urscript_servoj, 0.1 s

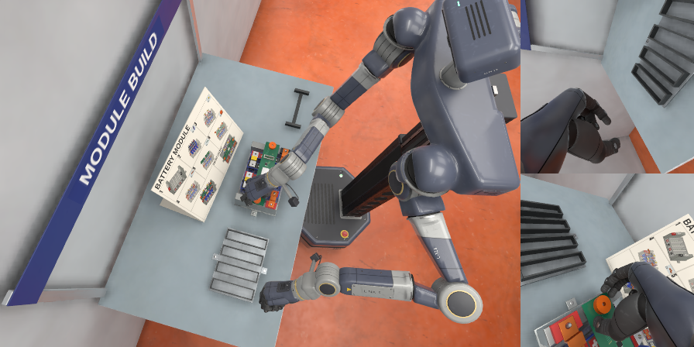R joints -35 38 -25 68 -7 -74 38, 473 184 133, -1 -1 -100, 93 36 -1, 38, tips 14 20 124, 24 73 125, 6 73 125, -10 40 65, -21 39 60. L joints 103 80 -111 102 34 -32 3, 422 539 192, 15 58 -80, -97 26 0, 13, tips 16 -27 125, 15 -66 125, 6 -43 74, -10 -40 66, -21 -39 60. Torso joints 730. Base. Camera 510 480 1244, -4 -33 -94, -100 -3 5
servoj([-0.6035, 0.6708, -0.4401, 1.1903, -0.1144, -1.2949, 0.6579]) # right
rq_move(154) # right
set_thumb([0.014, 0.020, 0.124]) # right
set_index([0.024, 0.073, 0.125]) # right
set_middle([0.006, 0.073, 0.125]) # right
set_ring([-0.010, 0.040, 0.065]) # right
set_little([-0.021, 0.039, 0.060]) # right
servoj([1.7967, 1.3934, -1.9295, 1.7852, 0.5968, -0.5646, 0.0526]) # left
rq_move(221) # left
set_thumb([0.016, -0.027, 0.125]) # left
set_index([0.015, -0.066, 0.125]) # left
set_middle([0.006, -0.043, 0.074]) # left
set_ring([-0.010, -0.040, 0.066]) # left
set_little([-0.021, -0.039, 0.060]) # left
set_torso([0.730])
set_base([0.000, 0.000, 0.0000])

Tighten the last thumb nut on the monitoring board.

servoj([-0.5687, 0.6608, -0.4451, 1.2085, -0.0419, -1.2557, 0.5219]) # right
set_thumb([0.015, 0.020, 0.124]) # right
set_ring([-0.010, 0.040, 0.066]) # right
servoj([1.7963, 1.3934, -1.9291, 1.7857, 0.5964, -0.5655, 0.0530]) # left
rq_move(220) # left
set_thumb([0.015, -0.027, 0.125]) # left
set_base([0.000, 0.000, -0.0004])
